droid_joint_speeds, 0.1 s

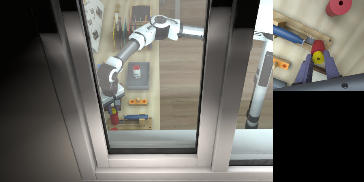R joints -5 99 -91 72 -81 92 -68, 703 409 100, -1 0 -100, 57 82 -1, 23. Torso joints 552. Base. Camera 176 1437 1433, 25 -64 -73, -95 -31 -6

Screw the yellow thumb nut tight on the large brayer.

[-0.03, 0.07, -0.10, -0.02, 0.07, -0.05, 2.03, 1.00, 0.000, 0.000, 0.000, 0.00]
